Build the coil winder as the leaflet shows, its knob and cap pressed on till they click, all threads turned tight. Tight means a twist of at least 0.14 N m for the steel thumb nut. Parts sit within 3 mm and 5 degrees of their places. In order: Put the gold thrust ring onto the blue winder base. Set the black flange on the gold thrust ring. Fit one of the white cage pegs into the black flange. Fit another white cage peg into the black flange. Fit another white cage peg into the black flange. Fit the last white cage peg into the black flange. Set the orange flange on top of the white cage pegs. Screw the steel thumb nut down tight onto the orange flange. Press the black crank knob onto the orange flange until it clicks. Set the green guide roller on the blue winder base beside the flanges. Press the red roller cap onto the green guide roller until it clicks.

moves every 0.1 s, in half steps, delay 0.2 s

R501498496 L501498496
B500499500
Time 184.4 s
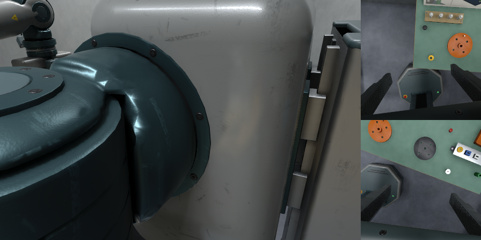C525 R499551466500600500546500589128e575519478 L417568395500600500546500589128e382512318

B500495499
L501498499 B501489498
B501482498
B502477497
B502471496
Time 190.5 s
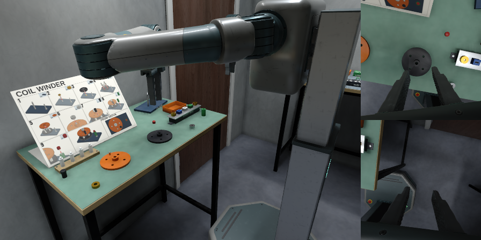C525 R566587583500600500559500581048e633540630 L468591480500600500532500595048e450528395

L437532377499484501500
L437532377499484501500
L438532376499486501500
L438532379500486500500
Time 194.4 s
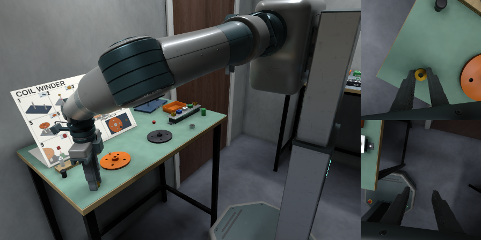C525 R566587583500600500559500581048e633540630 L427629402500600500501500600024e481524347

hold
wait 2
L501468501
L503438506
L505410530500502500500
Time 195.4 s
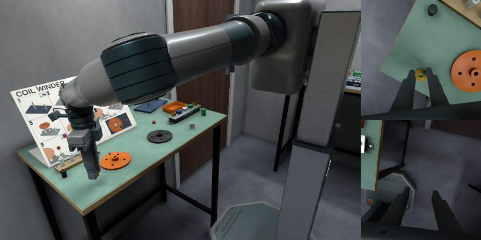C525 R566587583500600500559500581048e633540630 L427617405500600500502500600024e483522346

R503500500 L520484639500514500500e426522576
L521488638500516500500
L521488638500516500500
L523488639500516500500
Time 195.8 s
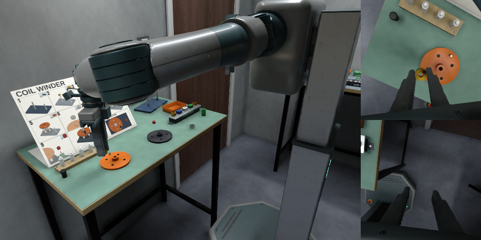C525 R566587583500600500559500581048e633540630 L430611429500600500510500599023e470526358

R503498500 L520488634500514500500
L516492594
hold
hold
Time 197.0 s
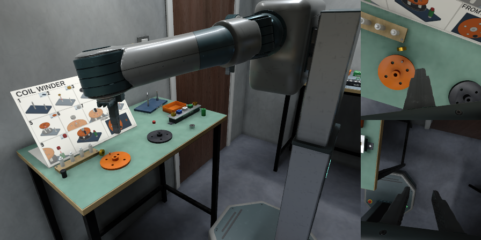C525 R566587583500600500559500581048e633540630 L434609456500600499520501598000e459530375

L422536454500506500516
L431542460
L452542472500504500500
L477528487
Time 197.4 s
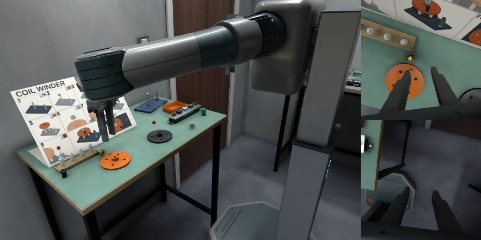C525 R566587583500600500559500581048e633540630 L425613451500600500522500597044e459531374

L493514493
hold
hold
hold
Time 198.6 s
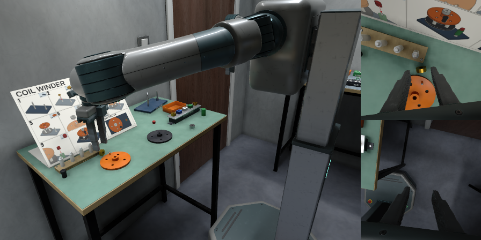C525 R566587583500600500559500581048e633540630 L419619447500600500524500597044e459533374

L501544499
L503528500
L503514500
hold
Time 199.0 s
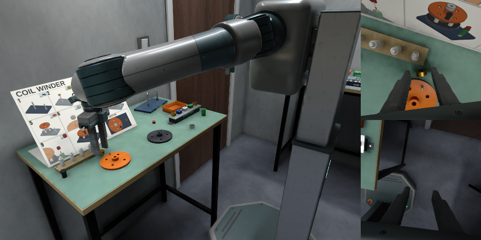C525 R566587583500600500559500581048e633540630 L419625447500600500524500597044e459535375

hold
hold
L503498500500500500460
L503498500500500500460
L503498500500500500465
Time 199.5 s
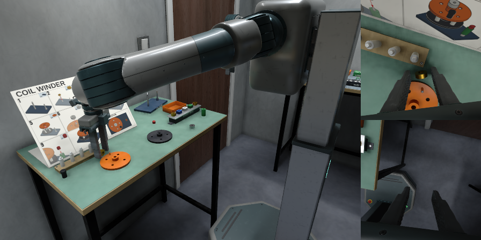C525 R566587583500600500559500581048e633540630 L419627447500600500524500597044e459536375

hold
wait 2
L503468500
L506438503500496497500
L520410516498484484500
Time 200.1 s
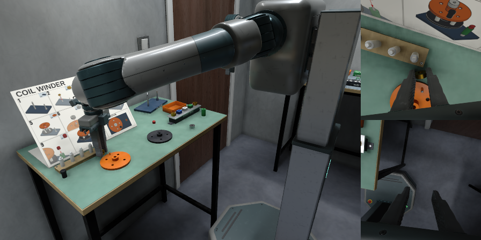C525 R566587583500600500559500581048e633540630 L419627447500600500524500597023e459536375

L539410531493470469500e474478542
L557436551494456453500
L566466565495448444500
L573492571502444439500
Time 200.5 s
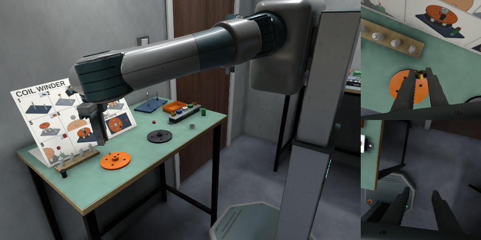C525 R566587583500600500559500581048e633540630 L423614450510600500514499599023e458533376

L573500574507442438500
L572500576512442440500
L569502576517442441500
L563522576521444446500
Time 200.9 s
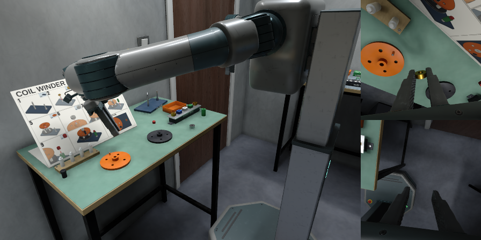C525 R566587583500600500559500581048e634539630 L435612464546588511477500597023e453537387

L554546571521450451500
L537564551517464467500
L521568528512478481500e505544513
L509552511
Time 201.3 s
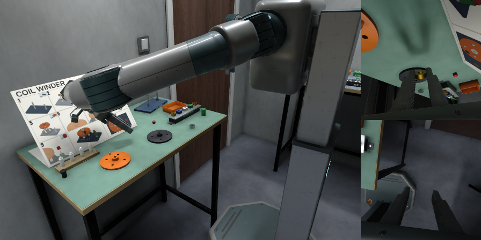C525 R566587583500600500559500581048e634539630 L444617475561572534452500588023e454543388

L506534503
L503518500
L501510499
hold
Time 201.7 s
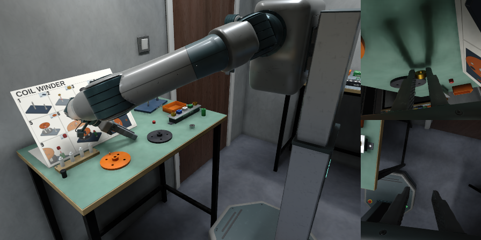C525 R566587583500600500559500581048e634540630 L446626477563567541446499584023e455549389

L501500499499500501525
hold
hold
L501498499500500500500
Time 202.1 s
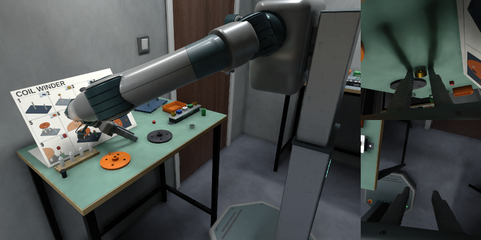C525 R566587583500600500559500581048e634540630 L446627477562567540446500584046e455550390

hold
hold
L503498500
hold
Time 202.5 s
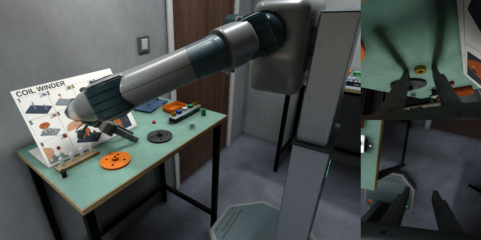C525 R566587583500600500559500581048e634540630 L445627477562567540446500584048e455549390

hold
R480504481e465496505 L501472499497502503500
R456510462e424496505 L503446497495504509500
R429518436e376492504 L501432496484512529500
R414522419e347502493 L503442494473522549500
R408524405e334502484 L501466493465528566500
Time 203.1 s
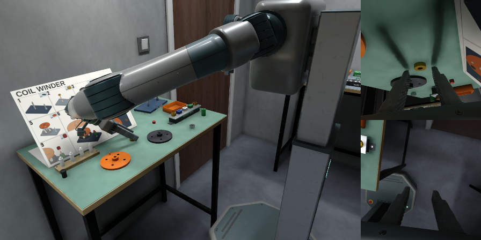C525 R562588579500600500559500581048e624539631 L446622477561570538447500585048e455545388

R408524399e332500474 L498486493464532576500
R413526394e338508462 L496502493466532580500
R416526391e343516451 L494510497471532580500
R422524388e348508442 L493524499479524563500
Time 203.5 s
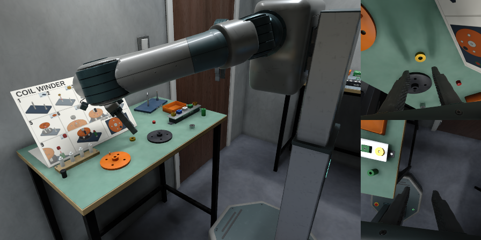C525 R548592566500600500559499581048e603539629 L446617476539590518459500591048e453537387

R424524385e355494438 L496536502489516541500
R431524383 L497532500495508520500
R436524384 L500520500
R449520400 L500504500500500503500
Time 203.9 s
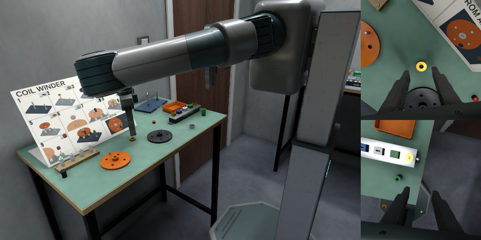C525 R533597545500600500559499581048e570539617 L444621475502600501474500597048e451536392

R464516419
R482510452
R494504478
hold
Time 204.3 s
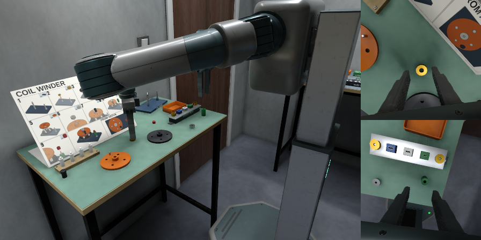C525 R524600530500600501559499581048e557542607 L444623475500600500475500597048e451536392

hold
L503498500
hold
hold
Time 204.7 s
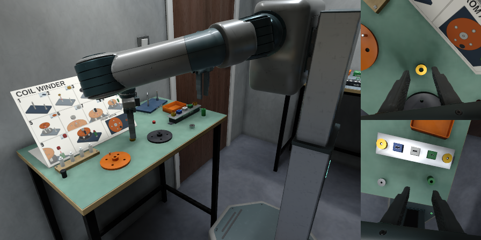C525 R523601527500600500559500581048e555543605 L444623476500600500475500597048e451536392

L501512499
L500524500
L500532500
L500528500
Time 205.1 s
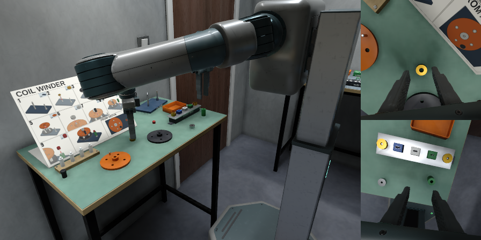C525 R523601527500600500559500581048e555543605 L444624475500600501475499597048e451536392

L501518499
hold
L503502500
hold
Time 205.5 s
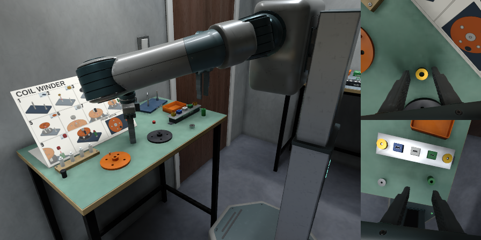C525 R523601527500600500559500581048e555543605 L444629475500600500475500597048e451539393

L503498500500500500460
L501498501500500500460
L501496501500500500460
L503496500499500501475
hold
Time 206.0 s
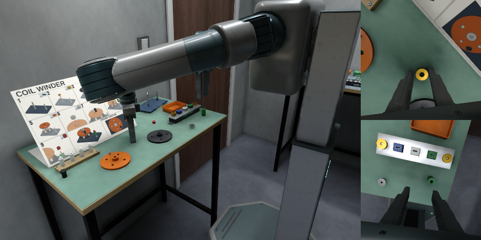C525 R523601527500600500559500581048e555543605 L444629475500600501475500597025e451539393

hold
hold
hold
L503470506500502500500
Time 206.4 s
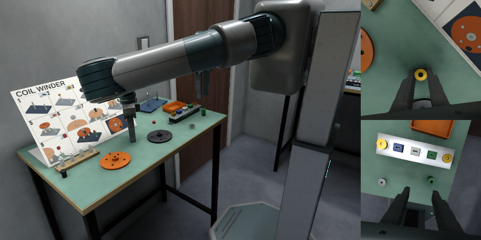C525 R523601527500600500559500581048e555543605 L444629475500600500475500597025e451539393

L503444514500504500500
L504420542500512500500
L506416569500518500500
L506430602500528500500
L506448621500532500500
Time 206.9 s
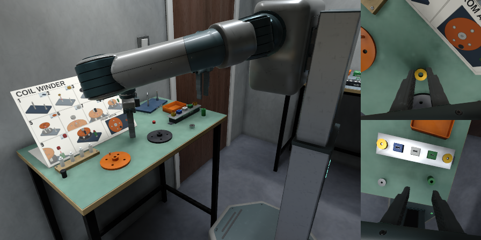C525 R523601527500600500559500581048e555543605 L444620479500600500478500598025e449536397

L508464631500536500500e474492630
L508468634501536501500e480490635
L510470633501536501500e487490633
L510470633501536501500e494492635
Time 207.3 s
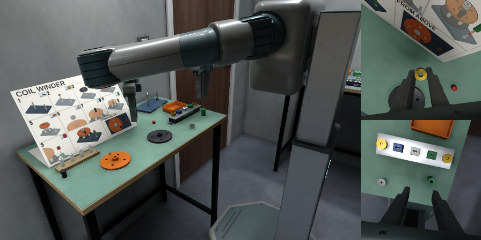C525 R523601528500600500559500581048e555543605 L444612499500600500497500600025e445534417

L510470633501536501500e501492636
L508470634501538501500e507486636
L508470634501538501500e514486634
L507472633501536501500
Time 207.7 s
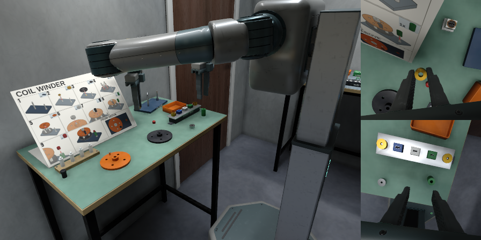C525 R523601527500600500559500581048e555543605 L445607521500600500518500598025e444532439

L508470634501536501500
L508472631500536503500
L508472631500536503500
L508474626501534501500
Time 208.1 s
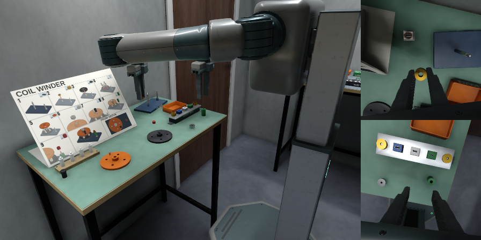C525 R523601528500600500559500581048e554543605 L446603543501600500538500592025e449529461

L507488603501528501500
L505504573501520501500
L503510538
L500508514501506501500
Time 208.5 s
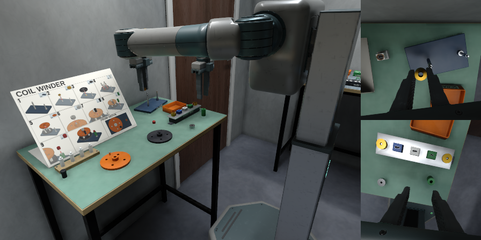C525 R523601528500600500559500581048e554543605 L447599562501600500554500584025e455528477

L501500501501502501500
hold
L501498499
L501498499
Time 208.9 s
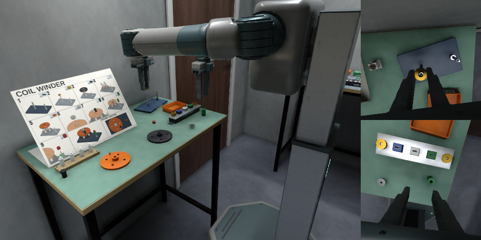C525 R523601528500600500559500581048e554543605 L447601567500600500558500581025e458529482

hold
hold
L501498496
hold
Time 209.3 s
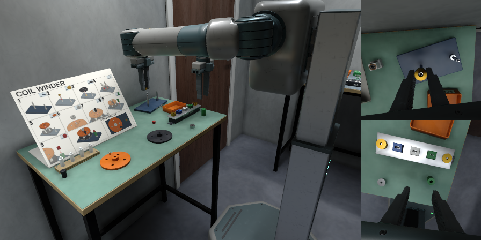C525 R523601528500600500559500581048e554543605 L447601567500600500558500581025e458529482

hold
hold
hold
L511504491
L521510487
